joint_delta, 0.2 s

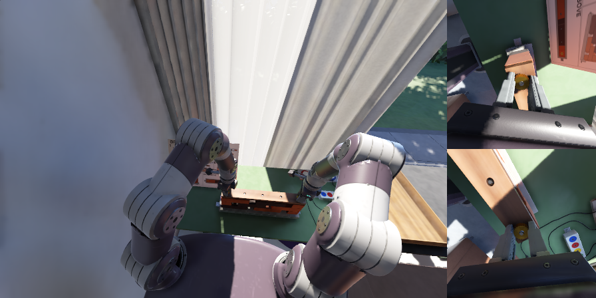R joints 22 23 37 96 0 23 87, 392 -326 182, 0 0 -100, 94 -33 0, 26. L joints -26 27 29 102 0 21 -87, 384 34 183, 0 0 -100, 92 -39 0, 27. Torso joints 824. Base. Camera 22 8 898, 66 8 -74, 12 -99 0

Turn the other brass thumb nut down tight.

R502498502501504496796474 L500500502499501498199473 B500500500
